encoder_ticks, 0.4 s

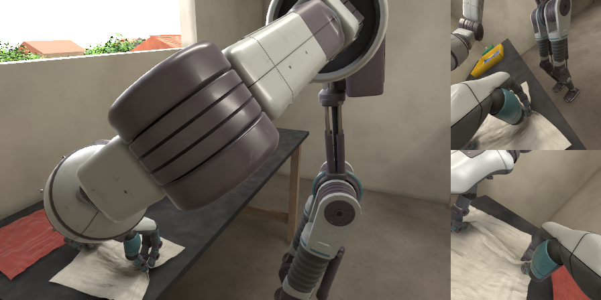R joints 56 0 -74 72 56 -53 -13, 578 341 35, -1 2 -100, 22 97 1, 0, tips 18 44 152, 26 61 154, 6 69 152. L joints 51 78 -80 106 114 -54 -95, 389 384 37, 0 -1 -100, 22 97 -1, 0, tips 26 -56 151, 30 -77 153, 5 -61 155. Torso joints 570. Base. Camera -4 922 565, 28 -90 -35, -96 -29 -3
2689,2045,1201,2866,2685,1446,1898,0,18,44,152,26,61,154,6,69,152,2633,2934,1132,3258,3345,1429,970,0,26,-56,151,30,-77,153,5,-61,155,570,0,0,2048

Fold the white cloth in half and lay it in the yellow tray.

2697,2048,1206,2885,2685,1429,1912,0,24,66,145,28,44,148,6,68,151,2642,2943,1142,3273,3345,1409,989,0,24,-72,144,30,-71,151,7,-53,150,570,0,0,2048
